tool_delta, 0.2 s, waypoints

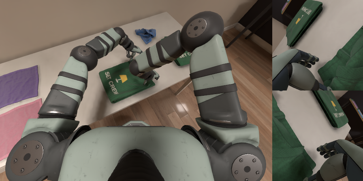R 92 572 330, -7 100 -6, 79 9 60, 80, tips 13 -7 104, 17 86 105, 3 86 105, -10 86 102. L -1 572 516, -8 100 -4, -89 -9 -45, 79, tips 13 7 104, 17 -83 106, 3 -86 105, -10 -86 102. Base. Head 0 66. Camera 1433, 0 91 40, 100 0 0

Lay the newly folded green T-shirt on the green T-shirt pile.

R501504510t500500500i500499500m500500500r500500500 L499495510500500500501t500500500i500498499m500500500r500500500 B500500500
